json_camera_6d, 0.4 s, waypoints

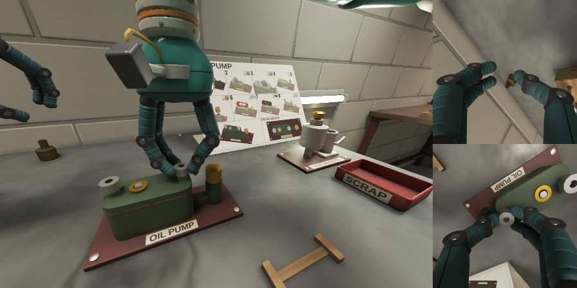R -49 27 209, -1 93 37, -99 -5 10, 13, tips 0 -15 146, 12 15 148, -12 15 147. L -324 -67 251, -10 54 83, -31 78 -55, 23, tips 0 21 145, 12 -20 147, -12 -19 146. Base. Camera 1022, 0 -92 -39
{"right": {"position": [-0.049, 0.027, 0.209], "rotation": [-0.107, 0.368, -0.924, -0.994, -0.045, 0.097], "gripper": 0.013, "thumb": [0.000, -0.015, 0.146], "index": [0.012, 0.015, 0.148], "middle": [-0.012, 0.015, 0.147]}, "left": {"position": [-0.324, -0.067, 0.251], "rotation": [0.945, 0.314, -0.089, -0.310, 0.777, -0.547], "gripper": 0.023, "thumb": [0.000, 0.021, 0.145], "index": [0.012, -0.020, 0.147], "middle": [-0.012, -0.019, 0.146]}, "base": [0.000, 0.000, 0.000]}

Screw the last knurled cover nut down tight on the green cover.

{"right": {"position": [-0.049, 0.029, 0.208], "rotation": [-0.611, 0.292, -0.736, -0.792, -0.231, 0.566], "gripper": 0.000, "thumb": [0.000, 0.001, 0.139], "index": [0.012, 0.002, 0.142], "middle": [-0.012, 0.004, 0.142]}, "left": {"position": [-0.324, -0.067, 0.251], "rotation": [0.945, 0.314, -0.089, -0.310, 0.777, -0.548], "gripper": 0.022, "thumb": [0.000, 0.021, 0.145], "index": [0.012, -0.019, 0.147], "middle": [-0.012, -0.018, 0.147]}, "base": [0.000, 0.000, 0.000]}
